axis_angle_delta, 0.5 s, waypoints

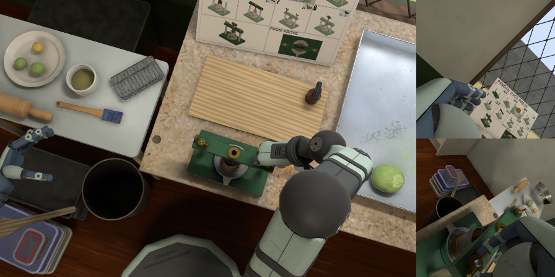R 339 -381 173, -5 -4 -100, 46 88 -6, 9, tips 7 24 104, 14 56 105, 6 36 61, -8 34 54. L 483 59 349, -13 -99 5, -98 14 12, 81, tips 13 10 103, 18 -89 104, 3 -89 105, -11 -90 102. Base. Camera 249 -194 1093, 21 -7 -98, -32 -95 0

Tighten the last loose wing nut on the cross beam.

right position: 0.0 0.0 0.0; rotation: 0.00 -0.03 -1.00 4.7; gripper: 1.0; thumb: 0.6 -0.1 0.0; index: -0.1 0.0 0.0; middle: 0.0 0.0 0.0; ring: 0.0 0.0 0.0
left position: 0.0 0.0 0.0; rotation: 0.05 -1.00 0.01 0.1
base: 0.0 0.0 0.0
